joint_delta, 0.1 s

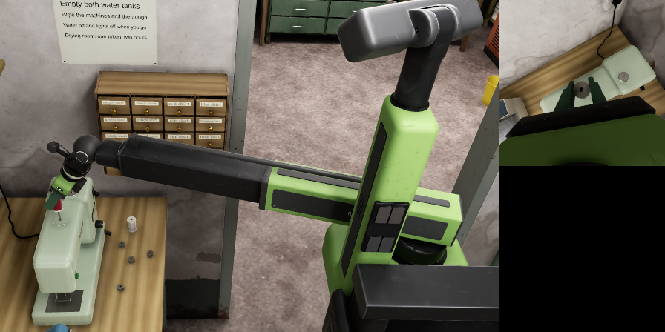R joints -76 342 0 -59 0, 289 964 353, 13 50 -86, 97 -25 0, 31. Torso joints 933. Camera -859 529 1470, 76 -8 -64, -4 -100 8

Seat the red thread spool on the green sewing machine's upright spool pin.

R500500500500500469 T496
